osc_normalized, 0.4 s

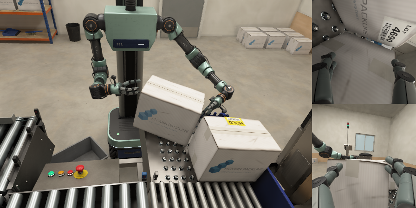R 456 16 951, 12 97 22, 98 -15 13, 101, tips 0 -60 145, 12 58 146, -12 58 147. L 557 401 812, 56 -80 -22, 43 5 90, 126, tips 0 75 145, 12 -74 147, -12 -75 146. Camera 1452 -63 1613, -77 15 -62, 14 99 7

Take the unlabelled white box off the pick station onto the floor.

[0.000, -0.047, 0.000, 0.000, 0.000, 0.000, -0.60, 0.000, 0.000, 0.000, 0.000, 0.000, 0.000, 0.000, 0.000, 0.000, -0.014, -0.034, 0.016, 0.127, -0.062, -0.061, -1.00, 0.000, 0.000, 0.000, 0.000, 0.000, 0.000, 0.000, 0.006, 0.002]
